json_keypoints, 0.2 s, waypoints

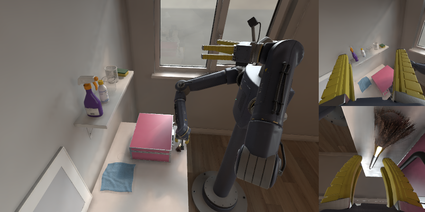R 429 -16 18, -1 -46 -89, 100 -5 2, 53. L 376 259 846, 87 -48 -11, -49 -87 -9, 110. Camera 471 947 1069, 11 -79 -60, -99 -14 0
{"right": {"points": [430.1, 38.4, 124.3, 392.2, -14.4, 16.9, 465.6, -18.4, 18.1]}, "left": {"points": [271.1, 316.0, 858.9, 344.1, 202.3, 839.6, 407.4, 315.3, 851.9]}}

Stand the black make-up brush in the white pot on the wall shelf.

{"right": {"points": [428.3, 68.2, 124.4, 391.3, 15.9, 16.6, 463.9, 11.3, 18.5]}}
